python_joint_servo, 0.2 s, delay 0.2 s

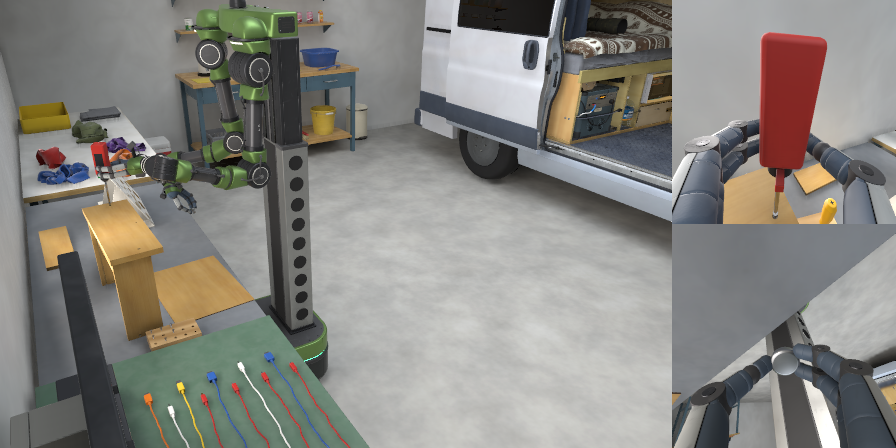R joints 25 -16 96 40 -100 117, 248 -221 72, -51 26 -82, -60 -79 13, 20, tips 0 -20 145, 12 18 145, -12 18 145. L joints 11 -3 115 81 -78 26, 597 131 434, 91 -41 -7, -41 -91 -1, 35, tips 0 25 144, 12 -27 146, -12 -27 146. Torso joints 750. Base. Camera 738 2029 1045, -43 -79 -43, -88 48 -1
right.servo_j([0.437, -0.275, 1.672, 0.699, -1.744, 2.042])
right.gripper.move(0.020)
right.move_thumb(0.000, -0.020, 0.145)
right.move_index(0.012, 0.018, 0.145)
right.move_middle(-0.012, 0.018, 0.145)
left.servo_j([0.193, -0.047, 2.003, 1.418, -1.358, 0.452])
left.gripper.move(0.035)
left.move_thumb(0.000, 0.025, 0.144)
left.move_index(0.012, -0.027, 0.146)
left.move_middle(-0.012, -0.027, 0.146)
torso.move(0.750)
base.move(0.000, 0.000, 0.000)

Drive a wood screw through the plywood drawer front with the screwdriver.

right.servo_j([0.434, -0.272, 1.673, 0.699, -1.745, 2.047])
right.gripper.move(0.005)
right.move_thumb(0.000, 0.021, 0.120)
right.move_index(0.012, -0.015, 0.127)
right.move_middle(-0.012, -0.017, 0.125)
left.servo_j([0.195, -0.048, 1.972, 1.417, -1.374, 0.442])
left.gripper.move(0.020)
left.move_thumb(0.000, -0.016, 0.119)
left.move_index(0.012, 0.010, 0.131)
left.move_middle(-0.012, 0.010, 0.131)
torso.move(0.749)
